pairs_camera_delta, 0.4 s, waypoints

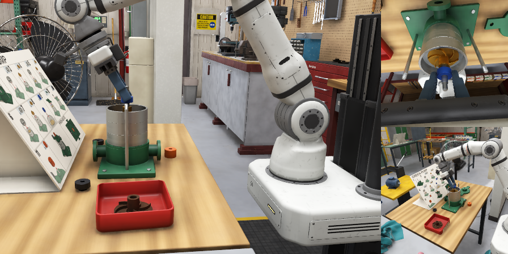R -156 -78 857, 47 83 29, -15 -25 96, 28. Camera 319, 3 -97 -25

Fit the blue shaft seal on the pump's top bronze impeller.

position x=-1 y=+20 z=+5 rotation rx=-0.1 ry=-0.1 rz=+0.3 grip=-28
